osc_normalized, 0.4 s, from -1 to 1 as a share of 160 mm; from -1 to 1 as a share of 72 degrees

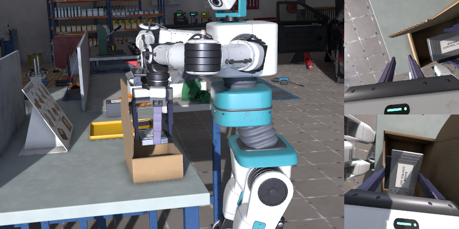R 348 46 925, 0 0 -100, 98 18 0, 105. L 333 224 963, 6 0 -100, 0 -100 0, 40. Base. Camera 306 1618 1355, -1 -97 -22, -100 2 -4

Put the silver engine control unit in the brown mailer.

[0.024, 0.003, -0.190, 0.000, 0.000, 0.000, -0.48, 0.000, 0.000, 0.000, 0.000, 0.000, 0.000, 0.37, 0.000, 0.000, 0.000]
